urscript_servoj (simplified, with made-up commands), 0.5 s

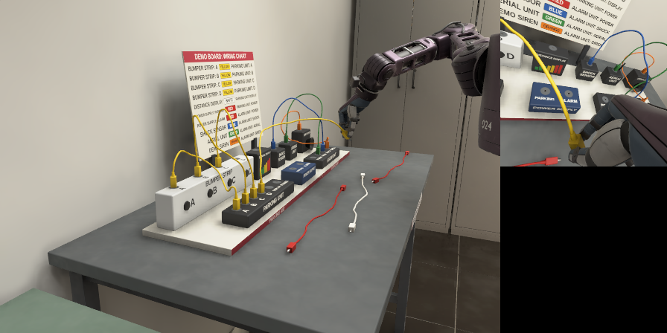R joints 60 119 -72 137 63 -66 101, 278 -431 172, 9 22 -97, 41 -90 -17, 2, tips 12 29 105, 13 49 107, 6 38 53, -9 36 47, -18 34 43. Torso joints 671. Base. Camera 635 744 396, -6 -96 -26, -100 7 -1
servoj([1.0502, 2.0695, -1.2625, 2.3980, 1.1012, -1.1551, 1.7547])
rq_move(249)
set_thumb([0.012, 0.029, 0.105])
set_index([0.013, 0.049, 0.107])
set_middle([0.006, 0.038, 0.053])
set_ring([-0.009, 0.036, 0.047])
set_little([-0.018, 0.034, 0.043])
set_torso([0.671])
set_base([0.000, 0.000, 0.0000])

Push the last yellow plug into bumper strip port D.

servoj([1.0799, 1.9385, -1.2415, 2.3455, 0.9450, -1.1392, 1.9090])
rq_move(255)
set_thumb([0.014, 0.045, 0.100])
set_index([0.016, 0.031, 0.100])
set_middle([0.006, 0.037, 0.054])
